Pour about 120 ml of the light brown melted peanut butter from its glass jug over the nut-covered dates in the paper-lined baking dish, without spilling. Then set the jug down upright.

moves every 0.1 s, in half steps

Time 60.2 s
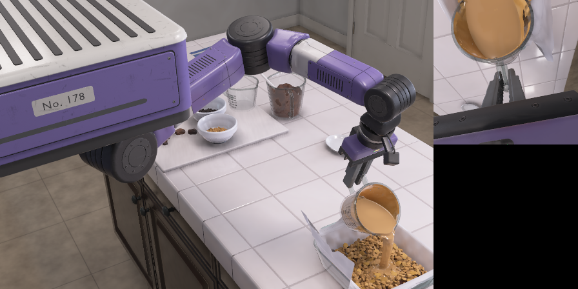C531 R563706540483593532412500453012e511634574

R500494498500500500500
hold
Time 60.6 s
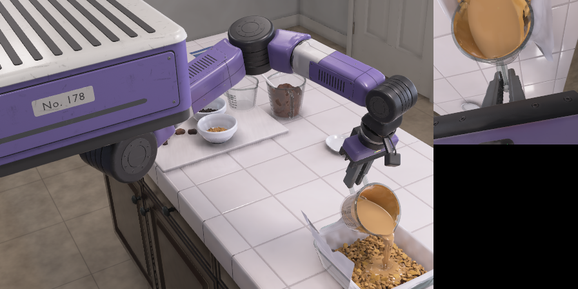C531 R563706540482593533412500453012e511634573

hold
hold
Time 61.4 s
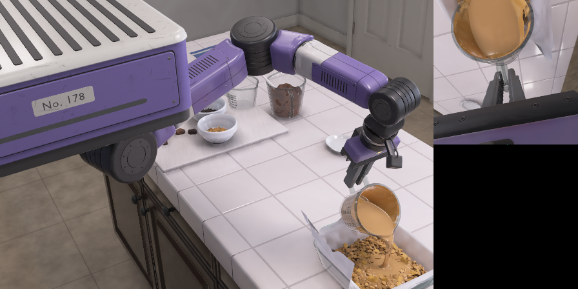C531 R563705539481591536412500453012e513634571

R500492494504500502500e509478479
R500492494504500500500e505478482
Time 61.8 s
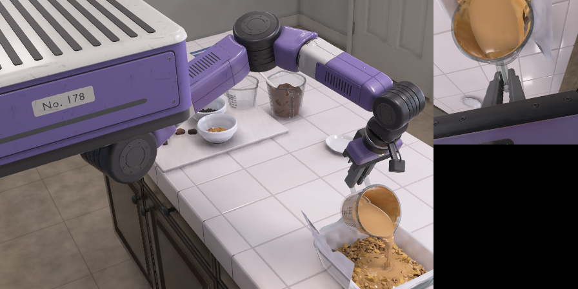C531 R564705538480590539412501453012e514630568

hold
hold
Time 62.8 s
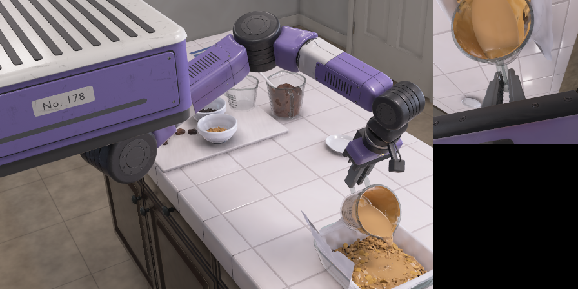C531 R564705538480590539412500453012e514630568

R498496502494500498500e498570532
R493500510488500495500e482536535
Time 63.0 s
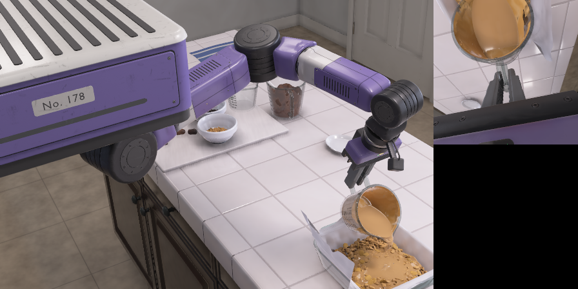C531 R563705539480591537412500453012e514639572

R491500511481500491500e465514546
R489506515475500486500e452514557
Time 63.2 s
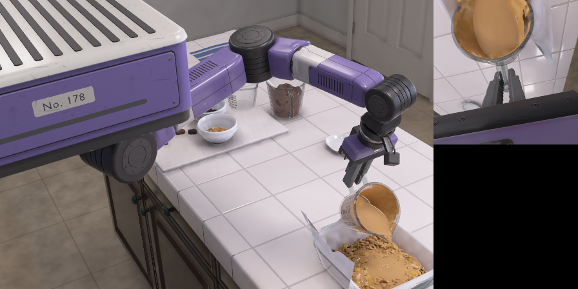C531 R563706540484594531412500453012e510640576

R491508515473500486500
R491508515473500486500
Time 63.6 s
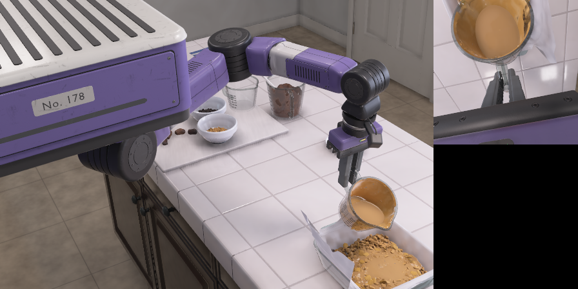C531 R561709543494599511412500453012e498646589

R496510506477500486500
R496510506477500488500
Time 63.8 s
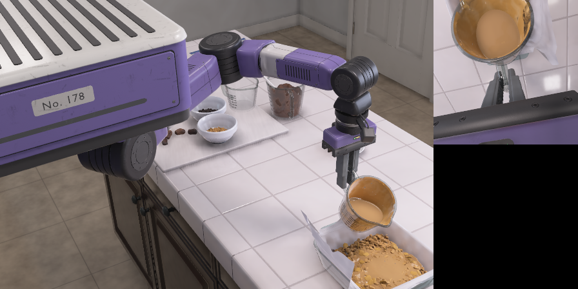C531 R560710544499600503412501453012e493649593

R496510504475500488500
R496512506475498488500
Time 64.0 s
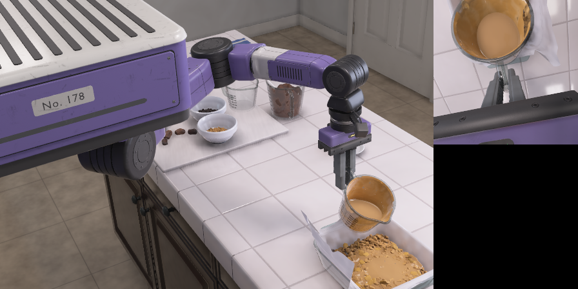C531 R560712545504600494412500453012e487654596

R493514510475498486500
R484514525475494486500
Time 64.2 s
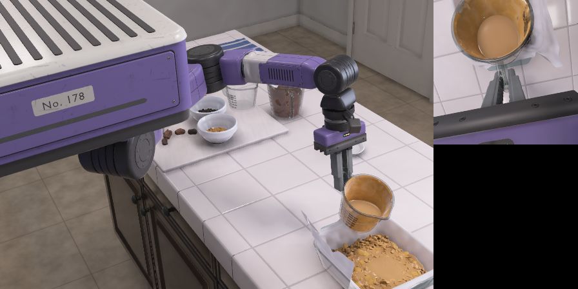C531 R559714546509598485412500452012e481659600

R473512546475488486500
R464510564479484487500
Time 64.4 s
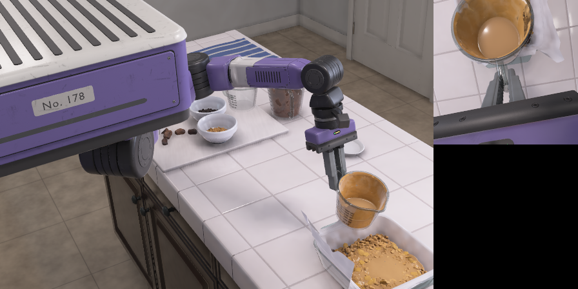C531 R557716551514596476414500448012e471666603

R459506573483480489500e392530525
R457502579487478491500
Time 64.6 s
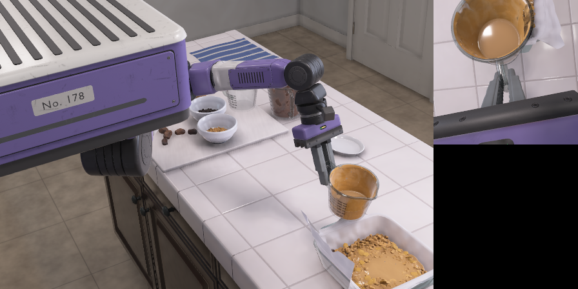C531 R552718559521594472419500442012e459669606

R455500581490478493500
R457498581490478493500
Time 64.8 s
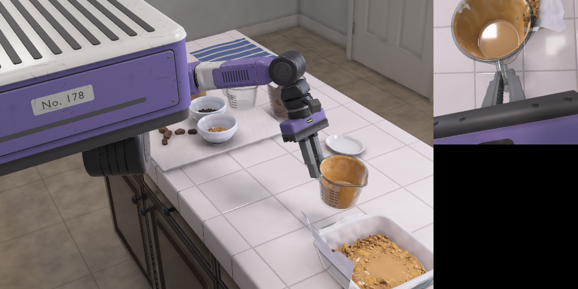C531 R547718568525592470424500435012e448672607

R458498583492478493500
R456498583492478493500
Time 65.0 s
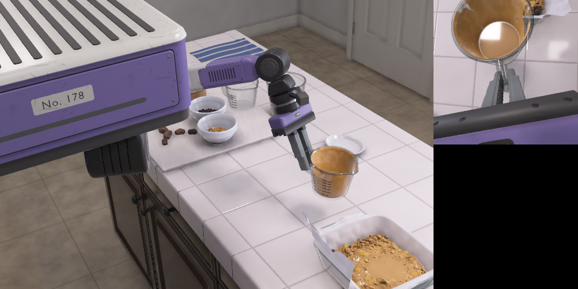C531 R542719578530591470430500429012e439674607

R456496583494478494500
R458496585494478494500
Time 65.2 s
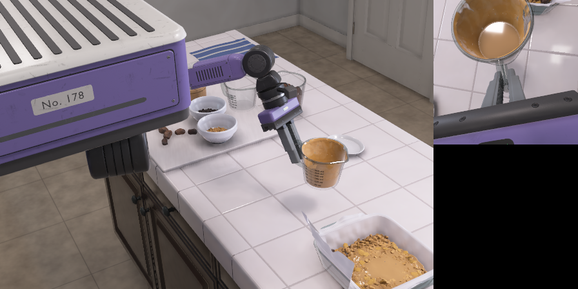C531 R537719587534589471436500423012e431676606

R458496585496478494500
R458494585496476494500
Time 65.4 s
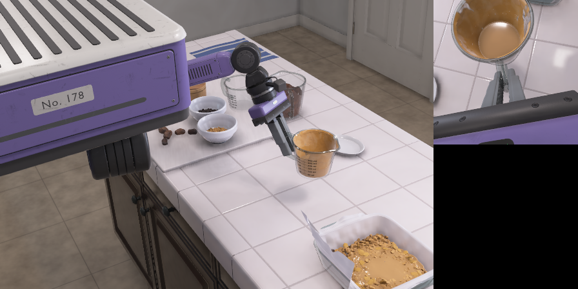C531 R533719597538588473443500418012e424677605

R460494584496476496500
R460494586498476496500
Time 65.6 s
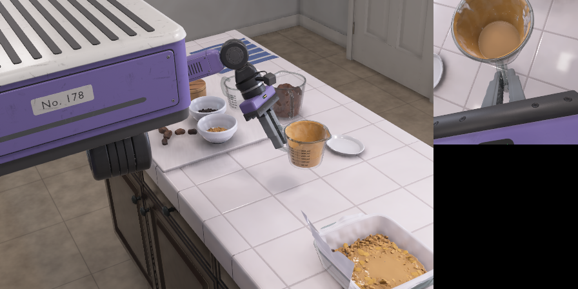C531 R528719607542587475450499413012e419677603

R460492588498476496500
R460490588498476496500
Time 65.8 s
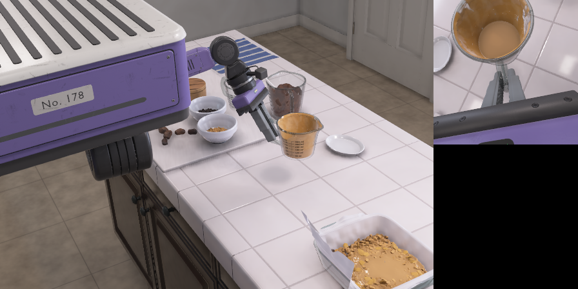C531 R523719616545587479459500409012e414677602

R462492588500478498500
R462494588500476498500e484502495
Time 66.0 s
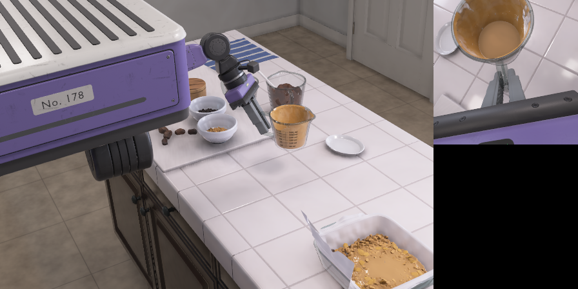C531 R519718626547587483467499406012e412677602

R464498588500476498500
R464510586500476498500
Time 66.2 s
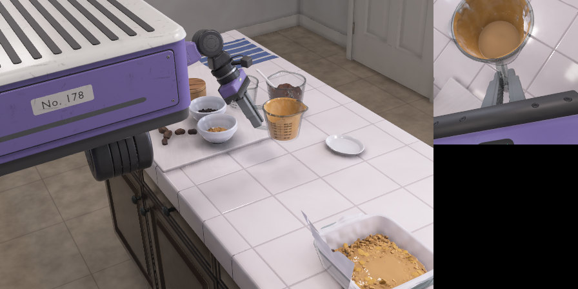C531 R515719636548587487476499403012e411677601

R469524582500478498500
R476546563500482498500
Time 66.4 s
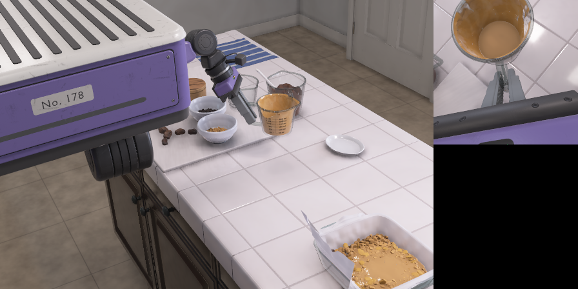C531 R511722646549587491484499401012e411678601

R486568537502490498500
R493572516502496498500
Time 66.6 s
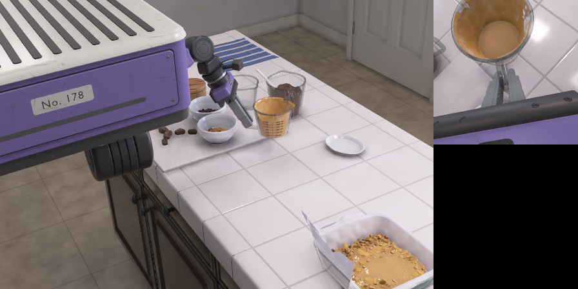C531 R509730651549587494489499401012e411681600

R500560502
R502542498
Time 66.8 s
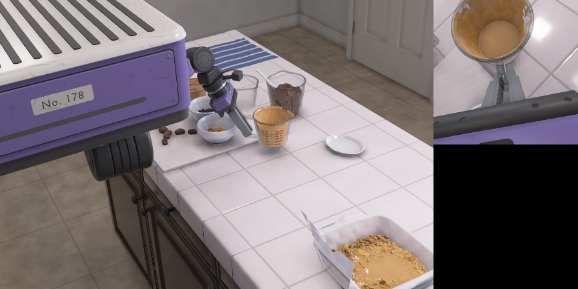C531 R509737652549587495489500401012e411685599

R500528496
R500516496
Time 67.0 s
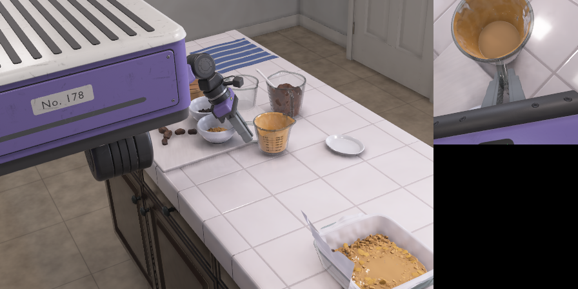C531 R509741651549587494489500401012e411687599

R500510498
R500504498
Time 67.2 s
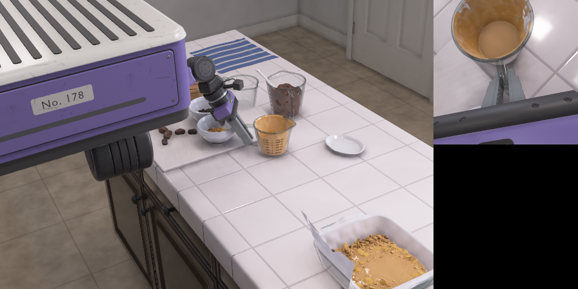C531 R509743651549587494489500401012e412688598

R500498498500500496500
hold
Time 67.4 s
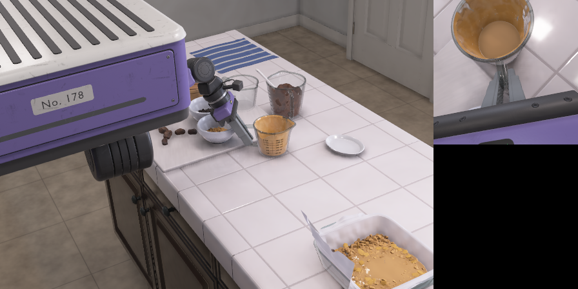C531 R509743652550586495489500401012e411688598

hold
hold
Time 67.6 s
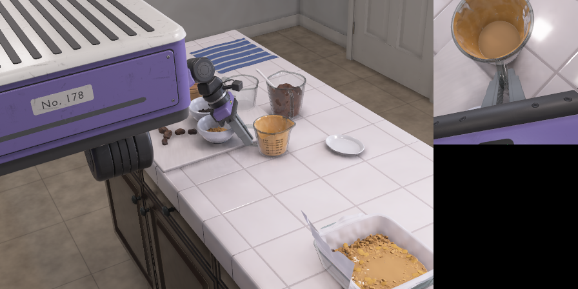C531 R509743652550586495489500401012e411688598

R500500496500500500521
hold
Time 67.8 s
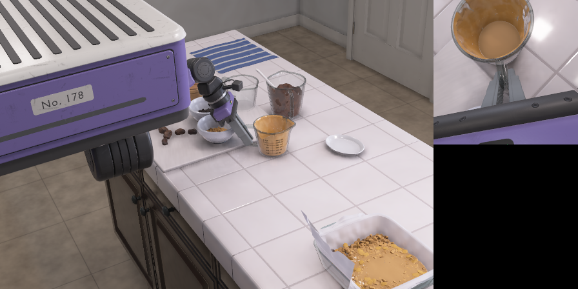C531 R509743651550586495489500401012e411688598

hold
R500498498
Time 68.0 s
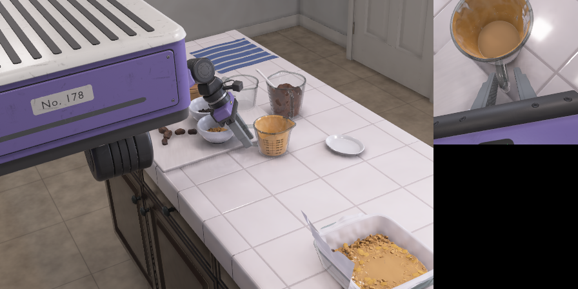C531 R509743651550586494489500401033e411689598

R500494498500500500523
R500484498
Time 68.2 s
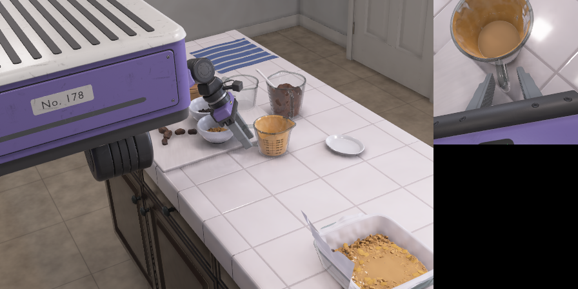C531 R509743651550586494489500401054e411688598

R500470498
R498450498
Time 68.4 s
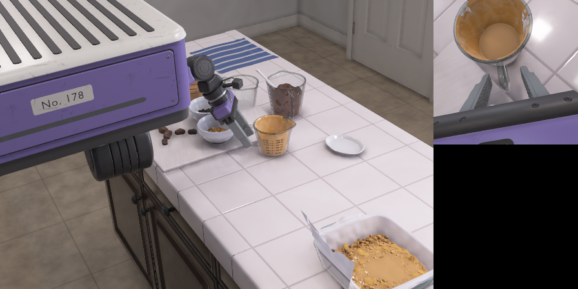C531 R509741651550586494489500401056e411687598

R494430500
R484414499
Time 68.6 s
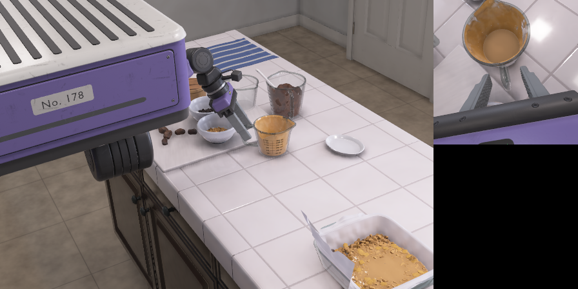C531 R508733651550586495489500401056e410683599

R476410500
R474418502
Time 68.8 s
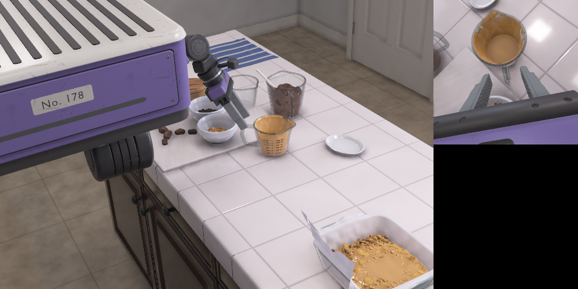C531 R505724652550586495489500401056e408678600

R476436500500500500500
R482456499
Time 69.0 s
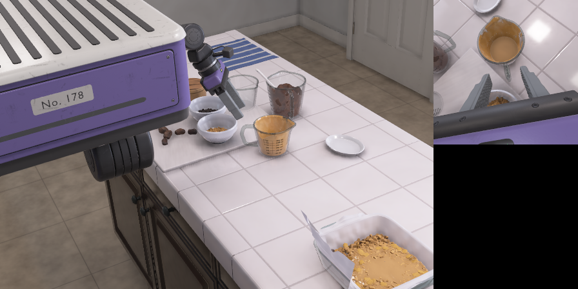C531 R503717652550587495489500401056e406674600

R488472497
hold
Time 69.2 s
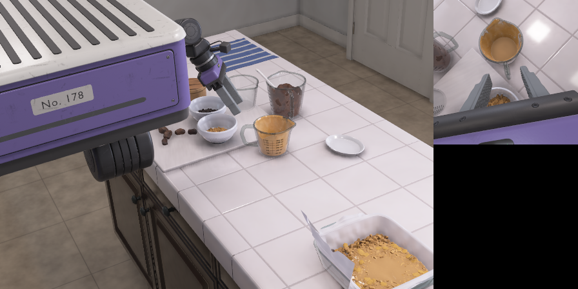C531 R501714652550586495489500401056e405673600

hold
hold
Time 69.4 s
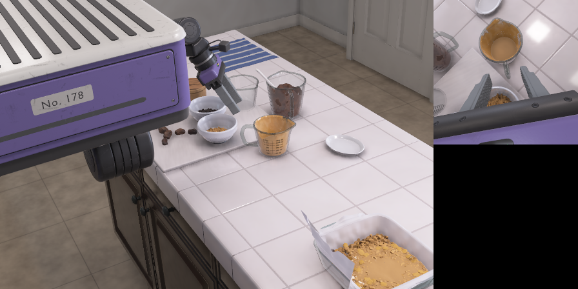C531 R501713652550586495489500401056e405673600

hold
hold
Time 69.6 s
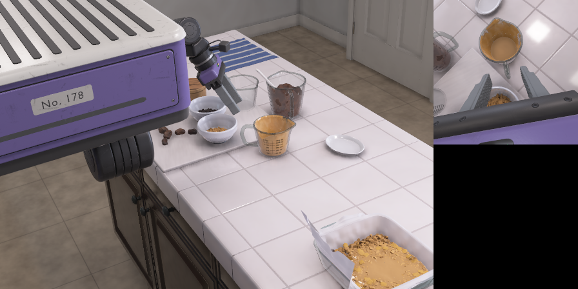C531 R501714652550586495489500401056e405673600

hold
hold
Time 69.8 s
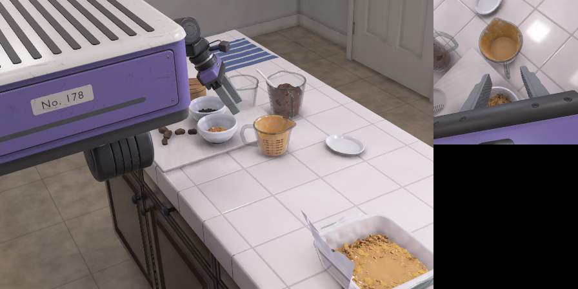C531 R501714652550586495489500401056e405673600

hold
hold
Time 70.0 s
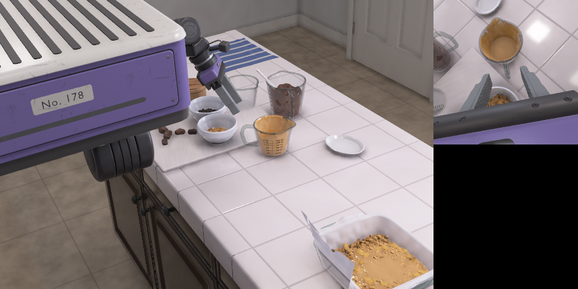C531 R501714652550586495489500401056e405673600

hold
R502496498
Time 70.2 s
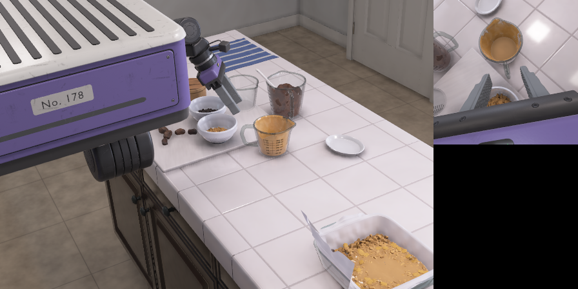C531 R501714652550586495489500401056e405673600

hold
hold
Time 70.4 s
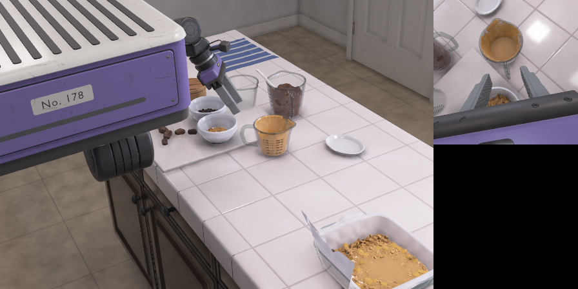C531 R502713652550586495489500401056e405673600

hold
hold
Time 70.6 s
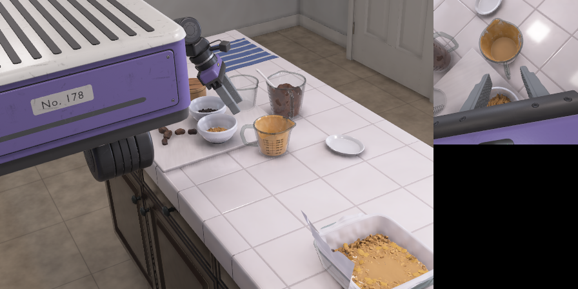C531 R502713652550586495489500401056e405673600

hold
hold
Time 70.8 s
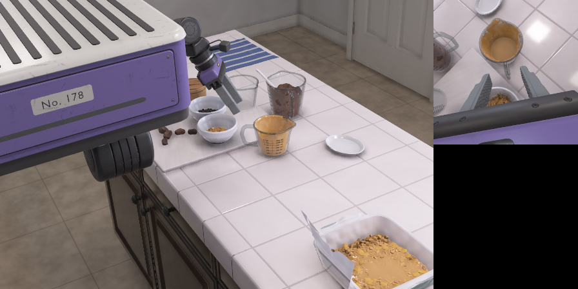C531 R502713652550586495489500401056e405673600

hold
hold
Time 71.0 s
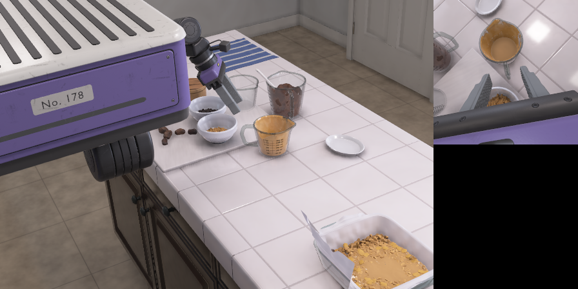C531 R501713652550586495489500401056e405673600

hold
hold
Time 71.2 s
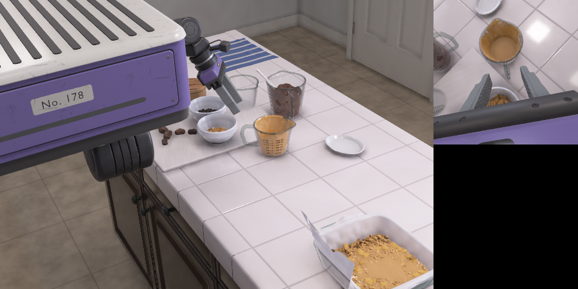C531 R502713652550586495489500401056e405673600

hold
hold
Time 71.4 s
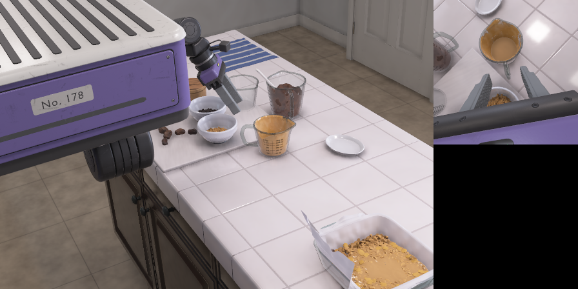C531 R502713652550586495489500401056e405673600

done
